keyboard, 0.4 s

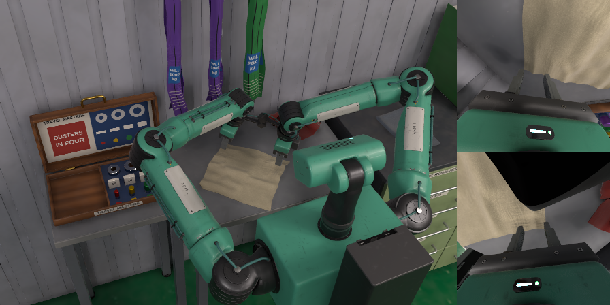R 211 1230 1235, -4 99 16, 35 -13 93, 43. L 29 1231 1308, -16 97 20, -37 13 -92, 43. Base. Camera 1282, 2 70 71, 100 -3 0

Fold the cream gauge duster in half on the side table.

R> a13 r15 s32 k4 l1 L> a14 r15 s32 k5 l2
